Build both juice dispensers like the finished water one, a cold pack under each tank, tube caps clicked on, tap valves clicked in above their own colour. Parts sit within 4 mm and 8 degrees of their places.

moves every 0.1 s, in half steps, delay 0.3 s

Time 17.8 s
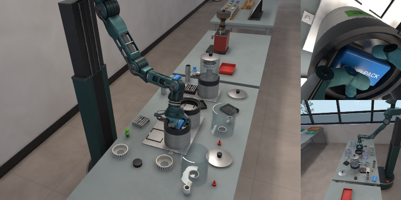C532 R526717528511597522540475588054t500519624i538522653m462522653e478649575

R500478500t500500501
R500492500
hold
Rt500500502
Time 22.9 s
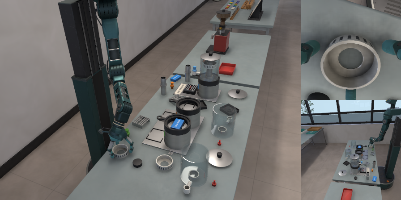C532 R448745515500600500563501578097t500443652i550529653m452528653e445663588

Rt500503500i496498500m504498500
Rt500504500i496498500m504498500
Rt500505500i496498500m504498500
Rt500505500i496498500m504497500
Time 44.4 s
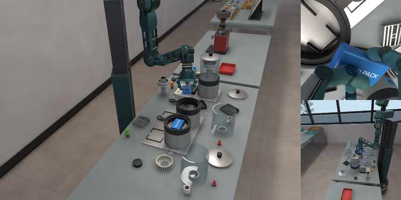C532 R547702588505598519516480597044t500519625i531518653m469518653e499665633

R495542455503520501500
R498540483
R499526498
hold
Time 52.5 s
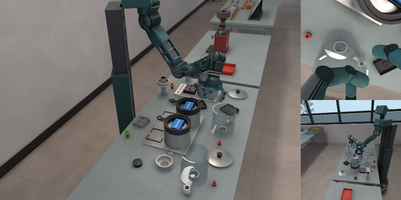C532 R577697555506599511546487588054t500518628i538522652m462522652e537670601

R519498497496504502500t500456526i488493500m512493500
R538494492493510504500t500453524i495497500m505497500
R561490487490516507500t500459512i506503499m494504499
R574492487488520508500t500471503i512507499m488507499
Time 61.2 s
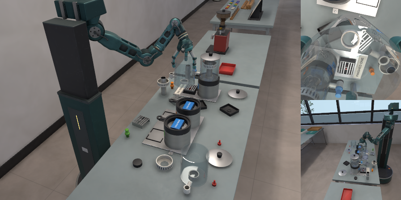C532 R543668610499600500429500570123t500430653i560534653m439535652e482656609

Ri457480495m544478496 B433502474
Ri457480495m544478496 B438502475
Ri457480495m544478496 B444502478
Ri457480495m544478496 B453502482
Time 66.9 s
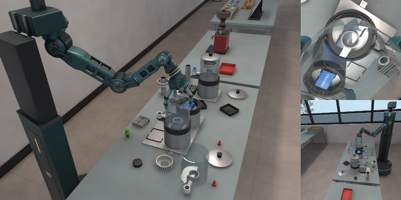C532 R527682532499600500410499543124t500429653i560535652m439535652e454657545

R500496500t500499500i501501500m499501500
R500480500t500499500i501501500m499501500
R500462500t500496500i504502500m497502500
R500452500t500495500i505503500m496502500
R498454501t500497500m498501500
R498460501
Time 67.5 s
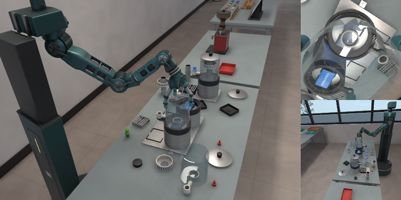C532 R527678532499600500410499543132t500425652i563536652m435537652e455655544

R500468500
R500480500
hold
hold
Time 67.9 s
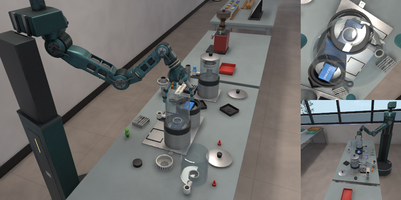C532 R527670532499600500410499543138t500422652i567539652m433539652e458651544

hold
hold
hold
R502500499
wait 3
R478492484502502499500t500506500i496497500m505497500
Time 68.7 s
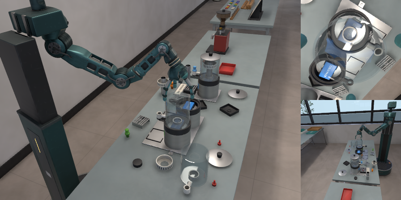C532 R527669532499600500410499543138t500422652i567539652m433539652e459650544

R455484464504502498500t500511500i491495500m510494500
R432480445505504497500t500506501i495497502m506497502
R417484434506506499500t500516502i479488502m521488502
R413502430506508499500t500499500i497498500m503498500
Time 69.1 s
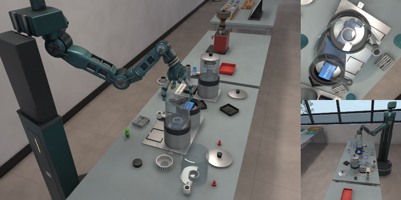C532 R523668529500600501410500544127t500428653i563536652m438536652e457652542

R419524429504510500500t500497499
R433552431503512501500t500496498i505503498
R452574437501512502500t500502500i498499500m501499500
R471592443499510503500t500518500i478487499m521488499
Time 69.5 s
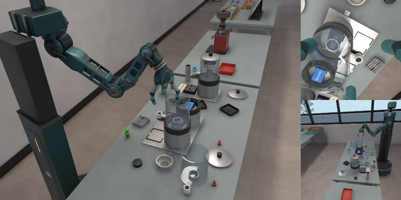C532 R505669514502600505413499550113t500432653i555532653m446531653e449661533

R488602450497510504500t500502500i501501500m499501500
R501606457496508502500
R510608461496506500500
R515608463496506500500
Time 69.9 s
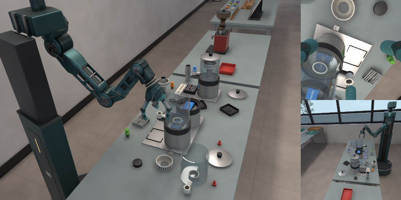C532 R500685503501600505417498555090t500443653i545526653m455526653e438670529

R518608464496506500500
R520608468496508500500
R524606472495508498500
R525600478
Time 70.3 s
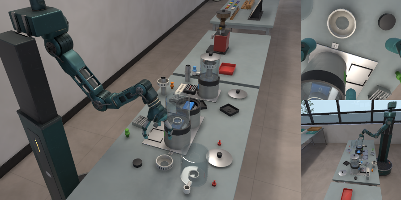C532 R502708495500600503419498559112t500436653i556532653m444532653e432674530

R521588485497504499500
R514570493
R508550498
R502526499
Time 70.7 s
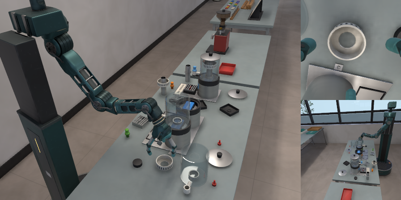C532 R506728490499600501422499562113t500436653i556532653m444532653e433673529

R502508499
hold
hold
R501510502t500502500i498499500m501499500
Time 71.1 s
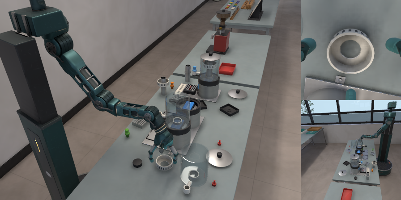C532 R507735490500600500422500563113t500436653i556532653m444532653e434673529

R499522503t500505500i497498500m503498500
R501528502
R500526500497500499500i496498500m503498500
R500524500i496498500m503498500
R500522500t500501500i496498500m504498500
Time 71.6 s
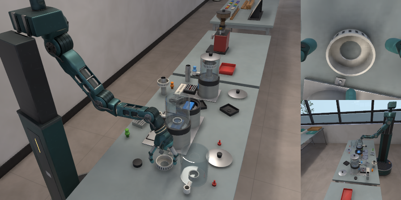C532 R507738490500600500422500563108t500439653i554531653m446531653e434672528

R500518500t500502500i496498500m504498500
R500514500t500503500i496498500m504498500
R500508500t500503500i496498500m504498500
Rt500503500i496498500m504498500
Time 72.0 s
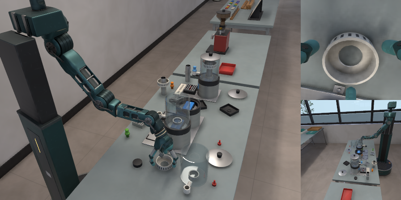C532 R507743490500600499422501563100t500441653i550529653m450529653e435672528

R500500500t500503500i496498500m504498500
Rt500504500i496498500m504498500
Rt500504500i496498500m504498500
Rt500505500i496498500m504498500
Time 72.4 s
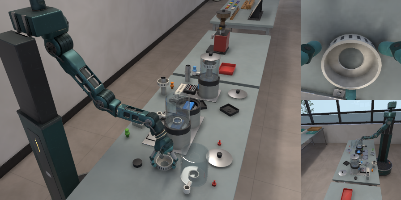C532 R507744490500600499422501563091t500444653i545526653m454527653e435672528

Rt500505500i500500499m500500499
Rt500505500
R500496500i494497499m506497499
R500476500t500509499i485491498m516491498
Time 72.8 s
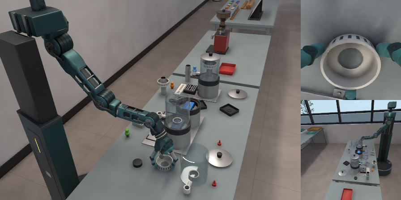C532 R507744490500600499422501563083t500450653i543525653m457525653e435672528

R497452504t500515497i477487495m523487495
R482440518500496500500t500517497i477487495m523487495
R463440537502492499500
R445446555501488502500t500516497
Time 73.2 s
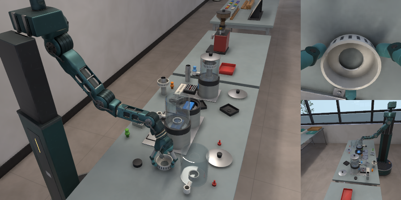C532 R507741490500600499422501563080t500451653i542524652m458524652e434673529

R439448565501488502500
R436450573501486502500
R437450575501486502500
R440452575501486502500
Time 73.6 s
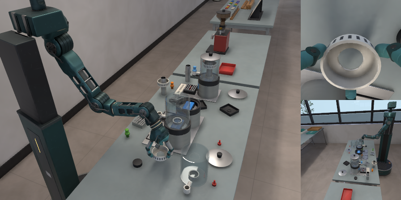C532 R499729498501600499418501558080t500452653i541524652m458524652e422681535

R440454575501488502500
R438454576501488502500
R438454576501488502500
R440454577501486502500
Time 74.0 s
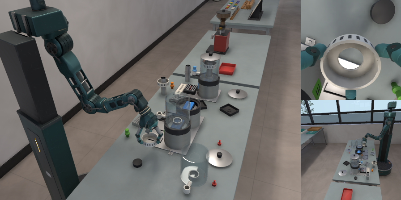C532 R487719513501600499413501550080t500452653i541524652m458524652e411686543

R440454577501488502500
R443458574501488502500
R447462567501490502500
R456468556501490502500
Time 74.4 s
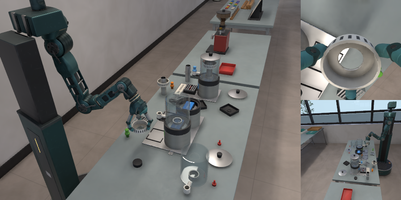C532 R474710529501600499409501542079t500452653i541524652m458524652e402688548

R468474543501492502500
R483486524i477488495m523488495
Ri477488495m523488495
R500500500i477488495m523488495
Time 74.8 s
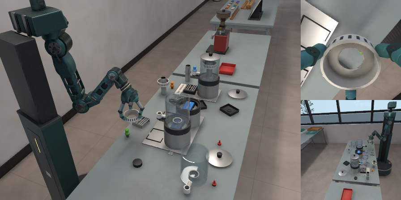C532 R464702541501600499407501535079t500452653i541524652m458524652e398689550

Ri477488495m523488495
Ri477489495m523488495 B501500501
Ri477489495m523489495 B507500508
Ri477489495m523489495 B519500523
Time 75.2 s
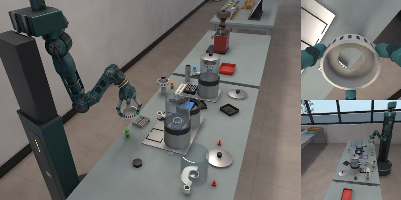C532 R463701544500600499406501534079t500452653i541524652m458524652e398689550

Ri477489495m523489495 B534501540
R505502509i477489495m523489495 B547502555
Ri477489495m523489495 B556503565
R503502510i477489495m523489495 B562504572
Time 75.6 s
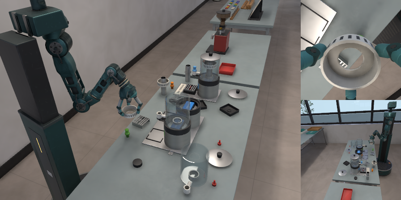C532 R464701550501600500405501531079t500452653i541524652m458524652e402689557

Ri477489495m523489495 B564504574
Ri477489495m523489495 B561504571
Ri477489495m523489495 B555503564
Ri477489495m523489495 B546503554
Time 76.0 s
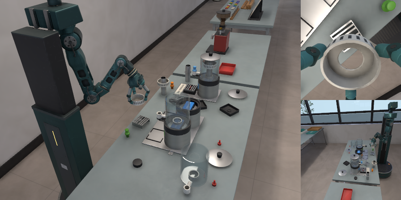C532 R474701587500600499401500512079t500452653i541524652m458524652e411689582

Ri477489495m523489495 B535502540
R497498495502500499500i477489495m523489495 B521501523
R498498492i477489495m523489495 B509501506
R499498489i477489495m523489495 B507501493
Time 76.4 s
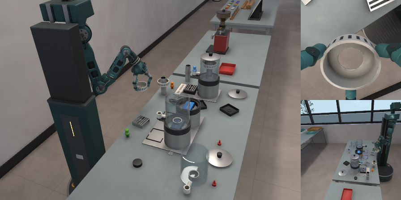C532 R475701622500600499400500494079t500452653i541524652m458524652e414689604

Ri477489495m523489495 B515500483
Ri477489495m523489495 B527500472
Ri477489495m523489495 B537499462
Ri477489495m523489495 B547499453
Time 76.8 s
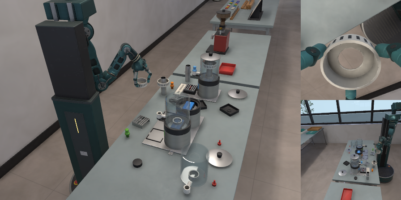C532 R476701627501600500400501493079t500452653i541524652m458524652e415689608

Ri477489495m524489495 B555498445
R504500498i477489495m524489495 B561497439
Ri476490495m524490495 B565496432
R502500499i476490495m524490495 B569496430
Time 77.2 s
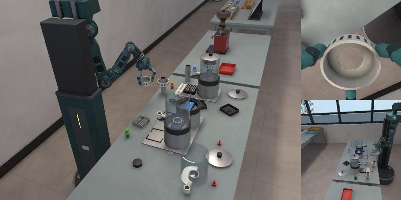C532 R485701634501600500400501504079t500452653i541524652m458524652e424689623

Ri476490495m524490495 B572495427
Ri476490495m524490495 B573495426
Ri476490495m524490495 B573494427
Ri476490495m524490495 B571495431
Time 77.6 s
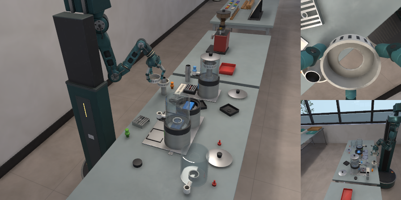C532 R503701642501600500402501522079t500452653i541524652m458524652e441689643

Ri476490495m524490495 B567495435
Ri476490495m524490495 B562496441
Ri476490495m524490495 B555496447
Ri476490495m524490495 B548497455
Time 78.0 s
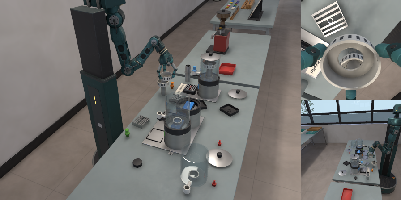C532 R523701647501600499409501542079t500452653i541524652m458524652e462689661

Ri476490495m524490495 B539498463
Ri476490495m524490495 B529498474
R497498499i476490495m524490495 B520499482
Ri476490495m524490495 B510499492
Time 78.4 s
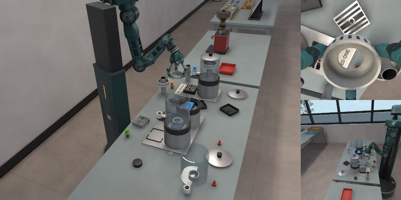C532 R539701649500600499416501555079t500452653i541524652m458524652e479689670

Ri476490495m524490495
Ri476490495m524490495
Rt500517496i476490494m524490495
R500500500i476490494m524490495
